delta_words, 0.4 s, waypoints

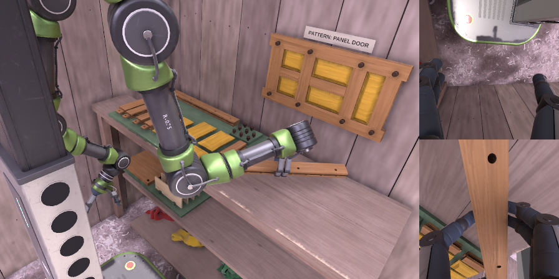R 273 636 824, -2 98 22, 1 22 -98, 35, tips 0 -25 144, 12 27 146, -12 27 146. L -415 956 902, -12 98 -12, -69 -17 -70, 126, tips 0 75 145, 12 -74 147, -12 -74 147. Base. Camera 1574, 3 54 84, 100 -5 0

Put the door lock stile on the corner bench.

R right 112 up 1 away 41 tipnear 14 cw 30 tipleft 3 close 15t500531486i500472490m500472490 L right 0 tipaway 0 B500500500
